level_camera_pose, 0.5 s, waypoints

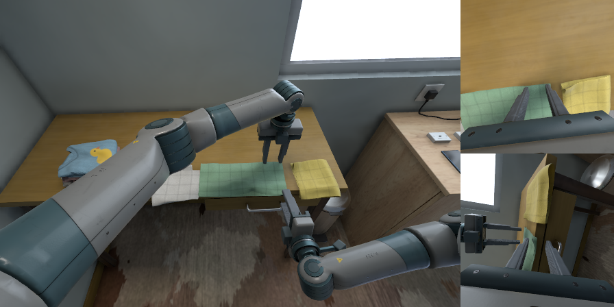R 178 647 365, -4 33 94, 2 94 -33, 44. L 149 614 508, -1 100 0, 100 1 5, 44. Base. Head -3 49. Camera 1488, 0 75 66, 100 0 0
R545662341496533594502594467044 L537653377499600500600501505044 B500500500 E500500

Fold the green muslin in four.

R544660347 L538656376
